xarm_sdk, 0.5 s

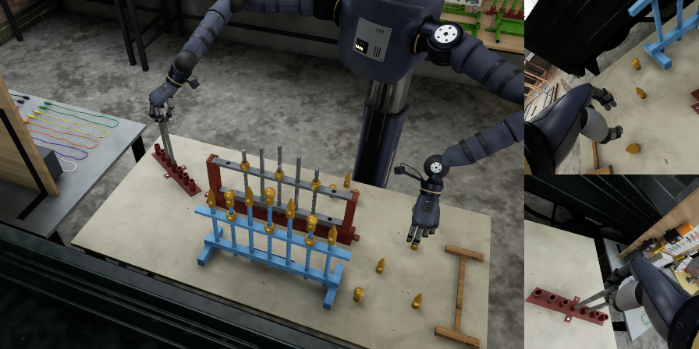R 670 -467 268, 8 -3 -100, 97 -24 8, 5, tips 15 37 124, 24 55 126, 6 58 125, -10 41 58, -22 41 53. L 420 419 143, 0 0 -100, -91 -42 0, 40, tips 15 -19 124, 24 -74 125, 6 -74 125, -10 -40 66, -21 -39 59. Base. Camera 1343 652 1252, -51 -48 -71, -68 73 -1
right.set_servo_cartesian([669.9, -467.2, 268.5, 175.1, 0.3, 75.9])
right.set_gripper_position(44)
right.move_thumb(15.0, 36.8, 123.6)
right.move_index(23.7, 55.3, 125.6)
right.move_middle(6.5, 58.1, 125.0)
right.move_ring(-10.0, 41.4, 58.2)
right.move_little(-21.5, 40.7, 52.7)
left.set_servo_cartesian([420.2, 419.0, 143.0, 179.7, -0.1, -65.4])
left.set_gripper_position(356)
left.move_thumb(14.8, -19.1, 124.4)
left.move_index(23.8, -74.4, 125.4)
left.move_middle(6.3, -74.3, 125.5)
left.move_ring(-9.6, -39.8, 66.3)
left.move_little(-21.1, -39.4, 59.4)
base.move(0.0, 0.0, 0.0)

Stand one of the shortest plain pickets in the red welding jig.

right.set_servo_cartesian([665.2, -456.4, 319.4, 175.1, 0.3, 76.6])
right.set_gripper_position(0)
right.move_thumb(16.6, 48.6, 119.5)
right.move_index(22.1, 48.7, 123.2)
right.move_middle(5.5, 52.1, 122.0)
right.move_ring(-10.0, 42.5, 56.3)
right.move_little(-21.4, 41.1, 51.8)
left.set_servo_cartesian([419.7, 419.4, 143.0, 179.8, -0.2, -65.4])
left.move_thumb(14.8, -18.9, 124.4)
left.move_index(23.7, -73.8, 125.4)
left.move_middle(6.2, -73.7, 125.4)
left.move_ring(-9.7, -39.8, 66.4)
left.move_little(-20.9, -39.5, 59.4)
